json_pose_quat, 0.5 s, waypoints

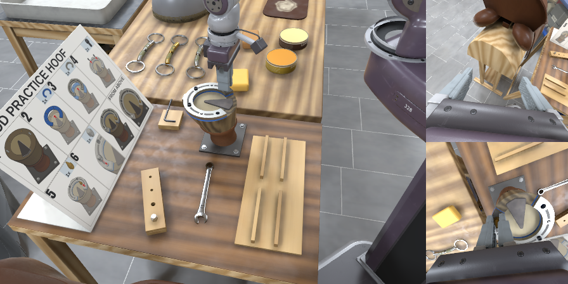R 234 -494 154, 0 0 -100, 77 63 0, 12. L 358 202 297, 69 -28 -67, -37 -93 0, 94. Base. Camera 590 100 699, -31 -60 -74, -86 51 -5
{"right": {"position": [0.234, -0.494, 0.154], "rotation": [0.001, -0.428, -0.904, 0.000], "gripper": 0.012}, "left": {"position": [0.358, 0.202, 0.297], "rotation": [0.078, 0.896, -0.174, 0.400], "gripper": 0.094}, "base": [0.000, 0.000, 0.000]}

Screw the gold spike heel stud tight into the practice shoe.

{"right": {"position": [0.234, -0.495, 0.154], "rotation": [0.002, -0.837, -0.547, 0.000], "gripper": 0.000}}
